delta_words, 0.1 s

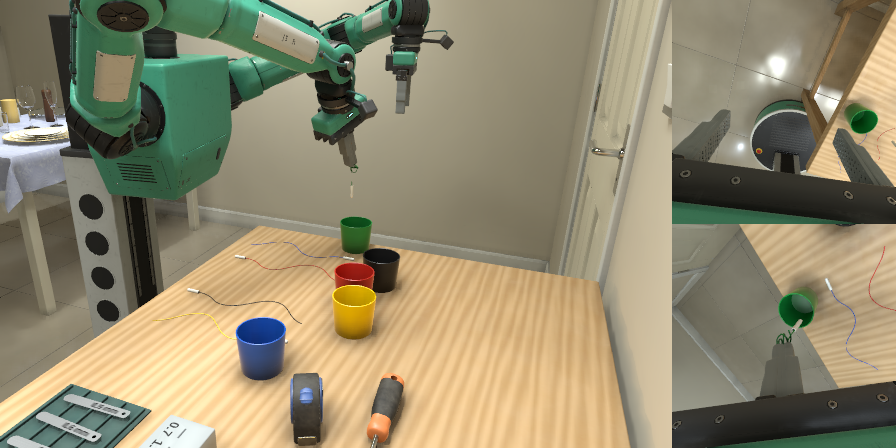R 32 254 1006, 21 92 34, -65 39 -65, 0. L 162 179 1245, 0 100 0, -21 0 -98, 110. Camera 467, 1 36 93, 100 -2 0

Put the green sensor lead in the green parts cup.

R right 9 down 1 away 25 tipaway 1 ccw 1 tipright 2 L right 0
